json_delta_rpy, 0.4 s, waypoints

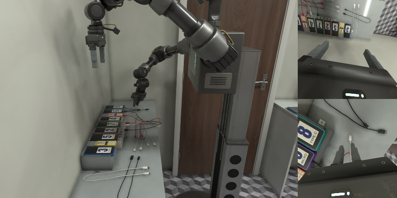R 489 -431 898, 30 -29 -91, -69 -72 0, 22. L 571 182 1340, 0 0 -100, 0 100 0, 110. Base. Camera 300 1087 1502, 5 -94 -34, -100 -6 0

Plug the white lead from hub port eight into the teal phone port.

{"right": {"position": {"x": 2.1, "y": -7.8, "z": -49.5}, "rotation": {"roll": -4.4, "pitch": -4.8, "yaw": -12.0}}, "left": {"position": {"x": 0.8, "y": 0.2, "z": -0.4}}, "base": {"forward": 0.2, "left": 0.0, "turn_left": 0.0}}
